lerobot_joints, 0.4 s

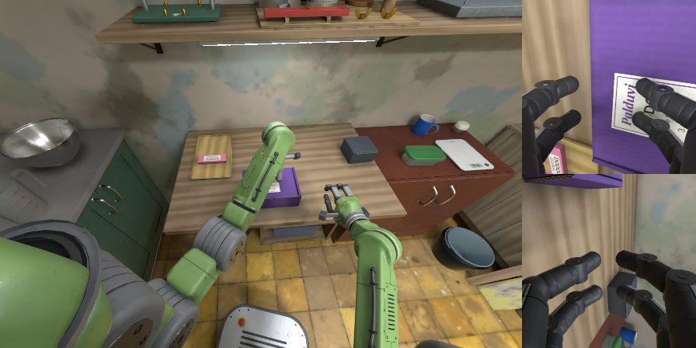R joints 3 -61 75 92 39 -53 -14, 528 -147 131, 86 26 -44, 42 13 90, 13, tips 18 -14 147, 18 14 147, -18 14 147, -18 -15 146. L joints -18 4 63 49 31 -122 73, 613 77 99, 34 9 -94, -90 -27 -35, 51, tips 18 32 146, 18 -36 147, -18 -36 147, -18 32 146. Torso joints 706. Base. Camera 107 15 689, 63 13 -77, 20 -98 0
{"right_j1.pos": 3.3, "right_j2.pos": -61.2, "right_j3.pos": 74.6, "right_j4.pos": 91.7, "right_j5.pos": 39.4, "right_j6.pos": -52.8, "right_j7.pos": -13.6, "right_grip.pos": 10, "right_thumb_x.pos": 18.0, "right_thumb_y.pos": -14.3, "right_thumb_z.pos": 146.8, "right_index_x.pos": 18.4, "right_index_y.pos": 14.3, "right_index_z.pos": 146.6, "right_middle_x.pos": -18.4, "right_middle_y.pos": 14.4, "right_middle_z.pos": 146.6, "right_ring_x.pos": -18.4, "right_ring_y.pos": -14.6, "right_ring_z.pos": 146.3, "left_j1.pos": -17.6, "left_j2.pos": 3.8, "left_j3.pos": 63.3, "left_j4.pos": 49.1, "left_j5.pos": 31.2, "left_j6.pos": -122.2, "left_j7.pos": 73.0, "left_grip.pos": 41, "left_thumb_x.pos": 18.3, "left_thumb_y.pos": 31.7, "left_thumb_z.pos": 146.0, "left_index_x.pos": 18.4, "left_index_y.pos": -35.7, "left_index_z.pos": 146.6, "left_middle_x.pos": -18.4, "left_middle_y.pos": -35.7, "left_middle_z.pos": 146.5, "left_ring_x.pos": -18.4, "left_ring_y.pos": 31.7, "left_ring_z.pos": 146.1, "t1.pos": 706.3, "forward.pos": 0.0, "left.pos": 0.0, "turn_left.pos": 0.0}

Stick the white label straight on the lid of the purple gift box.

{"right_j1.pos": 3.3, "right_j2.pos": -61.2, "right_j3.pos": 74.7, "right_j4.pos": 91.7, "right_j5.pos": 39.3, "right_j6.pos": -52.9, "right_j7.pos": -13.5, "right_grip.pos": 10, "right_thumb_x.pos": 18.0, "right_thumb_y.pos": -14.5, "right_thumb_z.pos": 146.8, "right_index_x.pos": 18.4, "right_index_y.pos": 14.4, "right_index_z.pos": 146.6, "right_middle_x.pos": -18.4, "right_middle_y.pos": 14.5, "right_middle_z.pos": 146.6, "right_ring_x.pos": -18.4, "right_ring_y.pos": -14.4, "right_ring_z.pos": 146.2, "left_j1.pos": -22.0, "left_j2.pos": -8.1, "left_j3.pos": 69.2, "left_j4.pos": 57.0, "left_j5.pos": 29.3, "left_j6.pos": -124.1, "left_j7.pos": 77.2, "left_grip.pos": 47, "left_thumb_x.pos": 18.3, "left_thumb_y.pos": 39.8, "left_thumb_z.pos": 147.1, "left_index_x.pos": 18.4, "left_index_y.pos": -35.2, "left_index_z.pos": 146.7, "left_middle_x.pos": -18.4, "left_middle_y.pos": -35.6, "left_middle_z.pos": 146.5, "left_ring_x.pos": -18.4, "left_ring_y.pos": 40.0, "left_ring_z.pos": 147.2, "t1.pos": 706.0, "forward.pos": 0.0, "left.pos": -0.1, "turn_left.pos": 0.0}
